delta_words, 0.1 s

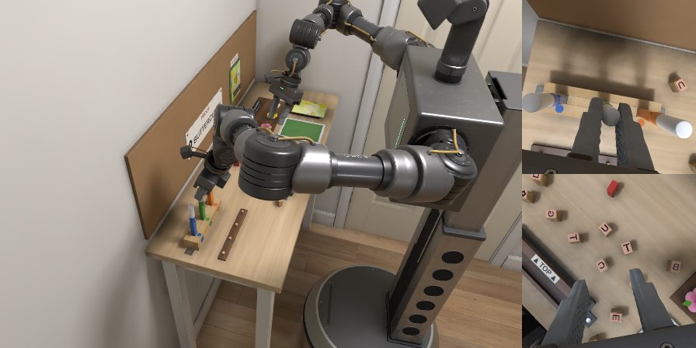R 75 770 1157, -29 93 -24, -64 0 77, 40. L -143 785 799, -39 91 13, 32 0 95, 14. Base. Camera 923, 2 66 75, 100 -3 0

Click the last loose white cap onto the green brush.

R right 0 L right 1 open 35 B500500500
